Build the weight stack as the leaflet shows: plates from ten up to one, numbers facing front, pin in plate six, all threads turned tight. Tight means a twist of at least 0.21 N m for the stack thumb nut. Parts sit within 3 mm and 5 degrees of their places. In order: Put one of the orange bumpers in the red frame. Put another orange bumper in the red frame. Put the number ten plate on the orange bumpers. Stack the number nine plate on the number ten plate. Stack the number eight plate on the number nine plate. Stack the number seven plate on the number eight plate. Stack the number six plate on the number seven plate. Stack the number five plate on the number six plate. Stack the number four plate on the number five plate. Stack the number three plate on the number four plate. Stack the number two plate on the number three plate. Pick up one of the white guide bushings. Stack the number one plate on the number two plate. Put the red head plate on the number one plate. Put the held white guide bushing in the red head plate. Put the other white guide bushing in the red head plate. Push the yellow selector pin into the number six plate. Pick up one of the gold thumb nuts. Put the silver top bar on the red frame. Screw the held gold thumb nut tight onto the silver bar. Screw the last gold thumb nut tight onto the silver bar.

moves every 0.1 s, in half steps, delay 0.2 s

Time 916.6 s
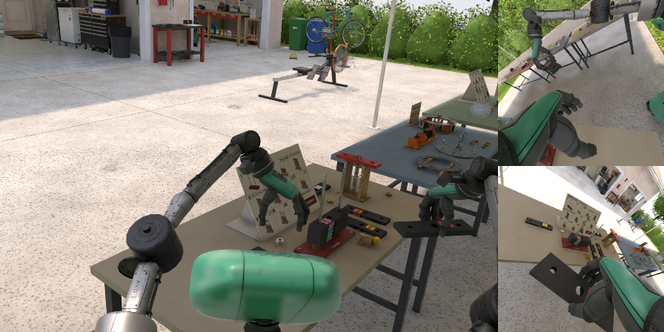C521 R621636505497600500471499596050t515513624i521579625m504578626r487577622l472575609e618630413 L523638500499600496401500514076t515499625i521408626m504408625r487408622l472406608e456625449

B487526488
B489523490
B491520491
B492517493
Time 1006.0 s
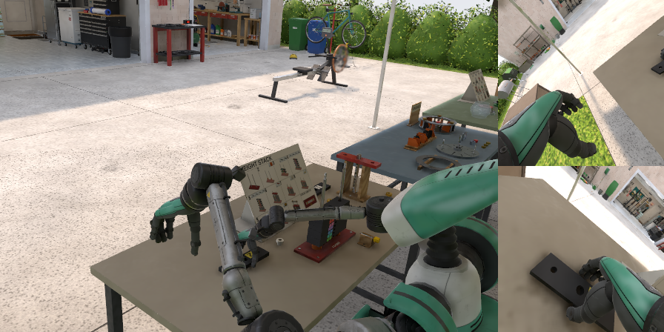C521 R504722588497600498420499561068t515507624i521590626m504588625r488589621l472591608e610661566 L465637471500600499576500436072t515497625i521410626m504409626r487409622l472409609e512632388

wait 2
R500500502t500505500i500497500m500495500r500495500l500492501
hold
R500502500i500497500m500495500r500495500l500493501
Rt500504500i500497500m500495500r500495500l500495500
Rt500504500i500497500m500495500r499495500l500495500
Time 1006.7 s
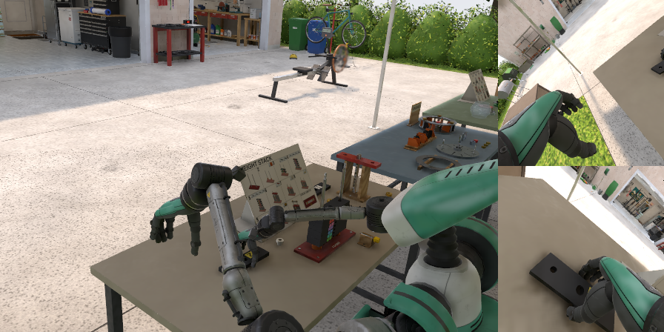C521 R504722589497600498421499561063t515508624i521587626m504585626r488586621l473585609e610661566 L465637471500600499576500436072t515497625i521410626m504409626r487409622l472409609e512632388

Rt500504500i500497500m500495500r499495500
Rt500499500i500496500m500495500r500495500l500496500
Rm500499500r500495500l500495500
Ri500496500r500495500
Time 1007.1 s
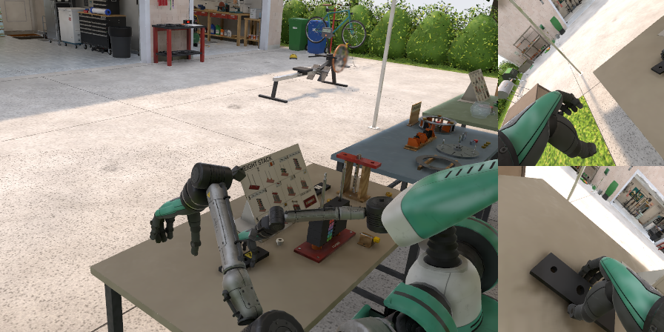C521 R504723589497600498420499561055t515511624i521583626m504580626r487580621l473579609e610661566 L465637471500600499576500436072t515497625i521410626m504409626r487409622l472409609e512632388

Ri500495500r500501500l500495500
Rt500501500i500500499r501500500l500499500
Rt501515499i500493499m500496499r500498500l500503500
Rt502530495i499486498m500492498r500496499
Rt503540489i499479496m500488497r500495499
R502500500t503538490r500494499
